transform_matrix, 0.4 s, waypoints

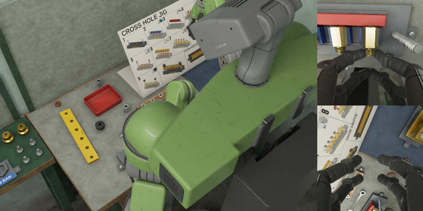R 530 -378 224, 0 0 -100, -88 -47 0, 24, tips 18 -20 146, 18 20 147, -18 20 146, -18 -20 147. L 303 -74 55, 0 0 -100, -1 -100 0, 10, tips 18 12 146, 18 -14 146, -18 -5 146, -18 5 146. Base. Camera -235 446 1210, 48 -38 -79, -62 -79 1
right matrix: 0.469 -0.883 0.004 0.530 -0.883 -0.469 0.002 -0.378 0.001 -0.004 -1.000 0.224; gripper: 0.024; thumb: 0.018 -0.020 0.146; index: 0.018 0.020 0.147; middle: -0.018 0.020 0.146; ring: -0.018 -0.020 0.147
left matrix: 1.000 -0.005 -0.005 0.303 -0.005 -1.000 0.003 -0.074 -0.005 -0.003 -1.000 0.055; gripper: 0.010; thumb: 0.018 0.012 0.146; index: 0.018 -0.014 0.146; middle: -0.018 -0.005 0.146; ring: -0.018 0.005 0.146
base: 0.000 0.000 0.000

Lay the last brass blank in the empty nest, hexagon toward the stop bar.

right matrix: 0.469 -0.883 0.004 0.530 -0.883 -0.469 0.001 -0.378 0.001 -0.004 -1.000 0.224
left matrix: 1.000 -0.005 -0.002 0.303 -0.005 -1.000 0.002 -0.074 -0.002 -0.002 -1.000 0.045; gripper: 0.000; thumb: 0.018 -0.001 0.140; index: 0.018 0.005 0.137; middle: -0.018 0.015 0.135; ring: -0.018 -0.016 0.135
